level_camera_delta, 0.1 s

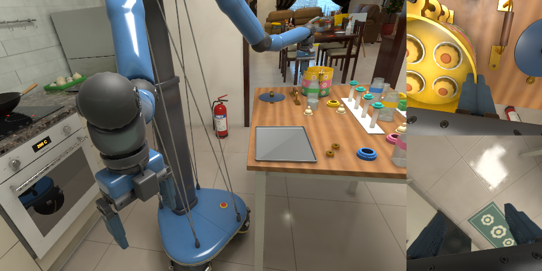R -134 319 293, 0 100 0, 67 0 74, 94. L 550 390 1369, 0 100 0, -97 0 24, 4. Base. Camera 519, -5 48 88, 99 10 0

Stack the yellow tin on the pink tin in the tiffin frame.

R500500500 L500501500500500500518 B500500500
